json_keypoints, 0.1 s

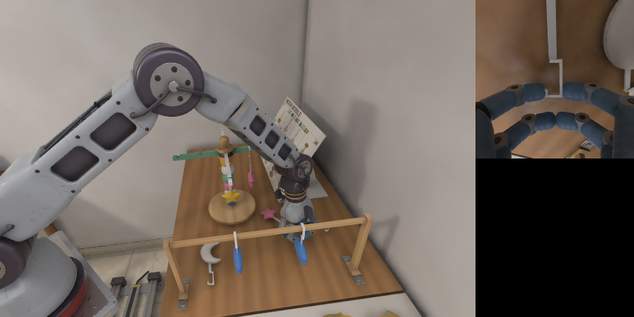R 838 -337 773, -4 -15 -99, 96 -27 1, 15, tips 19 -16 131, 18 15 130, -18 7 131, -18 -7 131. Base. Camera 364 -535 1382, 63 56 -53, 63 -78 -8
{"arm": {"points": [842.0, -318.4, 892.0, 821.1, -332.0, 773.3, 854.5, -341.5, 773.6], "thumb": [18.6, -15.7, 130.9], "index": [18.4, 15.0, 130.4], "middle": [-18.4, 7.4, 130.5], "ring": [-18.4, -6.6, 130.7]}, "base": [0.0, 0.0, 0.000]}

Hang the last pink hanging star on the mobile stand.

{"arm": {"points": [844.1, -313.4, 932.0, 822.6, -332.6, 814.4, 853.4, -341.6, 814.6], "thumb": [18.6, -15.1, 129.6], "index": [18.4, 13.2, 129.7], "middle": [-18.4, 6.7, 129.5], "ring": [-18.4, -6.4, 129.7]}, "base": [0.1, 0.0, 0.000]}
